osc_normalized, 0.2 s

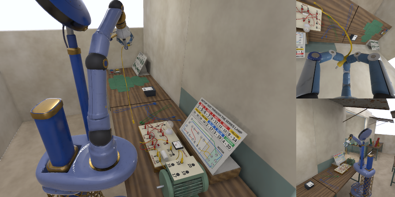R 137 459 689, 9 52 -85, -17 85 50, 6, tips 0 -14 130, 7 7 129, -7 7 129. Base. Camera 310 -622 909, -3 88 -48, 100 4 1

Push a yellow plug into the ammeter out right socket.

[0.000, 0.000, 0.000, 0.000, 0.000, 0.000, 1.00, 0.000, 0.000, 0.000, 0.000, 0.000, 0.000, 0.000, 0.000, 0.000, 0.000, 0.000, 0.000]
